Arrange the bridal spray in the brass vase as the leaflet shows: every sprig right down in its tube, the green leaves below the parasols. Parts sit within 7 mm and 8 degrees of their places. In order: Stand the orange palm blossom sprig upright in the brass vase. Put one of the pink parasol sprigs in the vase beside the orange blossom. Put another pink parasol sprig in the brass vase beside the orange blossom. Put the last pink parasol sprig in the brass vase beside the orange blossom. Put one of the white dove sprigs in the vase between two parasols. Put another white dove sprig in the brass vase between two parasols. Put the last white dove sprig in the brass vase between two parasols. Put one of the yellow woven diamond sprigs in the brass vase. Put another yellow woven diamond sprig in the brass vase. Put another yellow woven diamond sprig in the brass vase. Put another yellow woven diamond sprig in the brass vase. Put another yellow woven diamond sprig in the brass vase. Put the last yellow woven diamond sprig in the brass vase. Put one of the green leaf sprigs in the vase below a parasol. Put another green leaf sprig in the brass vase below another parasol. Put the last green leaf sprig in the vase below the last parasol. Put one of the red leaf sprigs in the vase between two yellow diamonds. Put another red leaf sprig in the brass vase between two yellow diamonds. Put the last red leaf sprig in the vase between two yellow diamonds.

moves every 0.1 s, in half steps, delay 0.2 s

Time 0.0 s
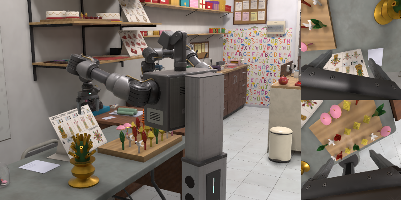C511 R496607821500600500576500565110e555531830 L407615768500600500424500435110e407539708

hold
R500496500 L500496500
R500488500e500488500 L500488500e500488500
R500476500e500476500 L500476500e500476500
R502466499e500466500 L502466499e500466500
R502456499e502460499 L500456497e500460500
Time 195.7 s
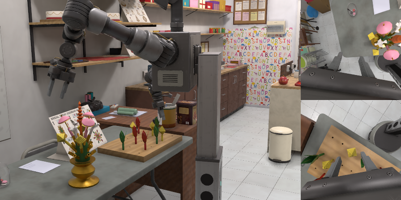C511 R519642832521598505523500403059e540532853 L392568646468594492576531557051e433479599

R500584500498502501500
R500574500
R502552499
R502534499
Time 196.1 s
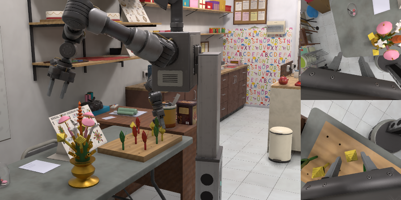C511 R519658832521598504522499402059e534540851 L392568646468594492576531557051e433479599

R500526500
R500514500
hold
hold
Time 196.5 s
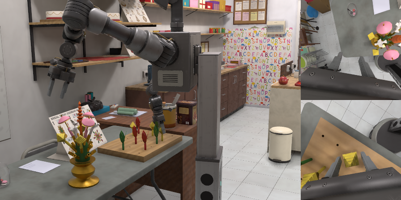C511 R519666832521598504522499402059e531545850 L392568646468594492576531557051e433479599

R500500500501500502460
R500500500501500502460
R502500499500500500460
R502500499500500500460
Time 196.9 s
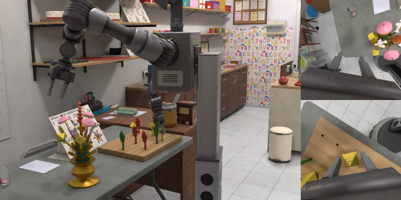C511 R519666832520598504522500402059e531546849 L392568646468594492576531557051e433479599

R500500500500500500462
hold
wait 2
R500484500
R500464500
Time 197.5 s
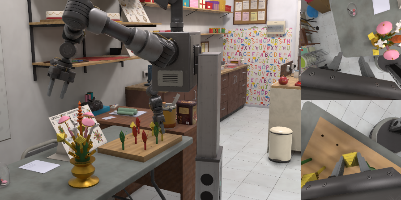C511 R519666832520598504522500402036e531546850 L392568646468594492576531557051e433479599

R500442500
R499422498
R498404497
R497394492
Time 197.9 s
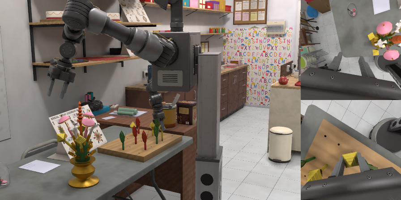C511 R519659832520598505522500402036e534541851 L392568646468594492576531557051e433479599

R490390485500500497500
R483394475
R472402461501500494500
R463414447e443466499
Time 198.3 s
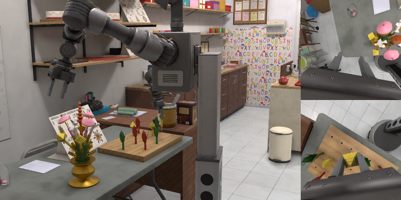C511 R518637830520598504522500402036e543531853 L392568646468594492576531557051e433479599

R454430432499502496500e410458493
R448446419e387456483 Le500502500
R445464408497502500500e375462472 Le500502500
R443476402496504501500e380472465
